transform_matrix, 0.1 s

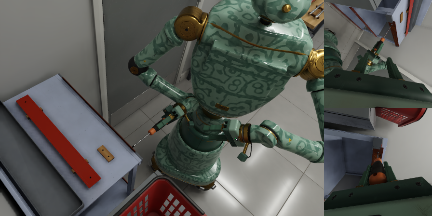R 311 -233 908, 89 -45 1, 16 34 93, 33. L 333 -34 1036, -4 -80 -60, 7 -60 80, 50. Base. Camera 870 -166 1838, -58 -7 -81, -31 94 14
right matrix: 0.422 0.157 0.893 0.311 0.826 0.340 -0.450 -0.233 -0.374 0.927 0.014 0.908; gripper: 0.033
left matrix: 0.997 0.068 -0.039 0.333 0.010 -0.601 -0.799 -0.034 -0.078 0.796 -0.600 1.036; gripper: 0.050
base: 0.000 0.000 0.000

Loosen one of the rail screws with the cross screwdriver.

right matrix: 0.417 0.155 0.896 0.309 0.833 0.330 -0.445 -0.232 -0.365 0.931 0.008 0.909; gripper: 0.000
left matrix: 0.997 0.069 -0.040 0.334 0.010 -0.601 -0.799 -0.035 -0.079 0.796 -0.600 1.035
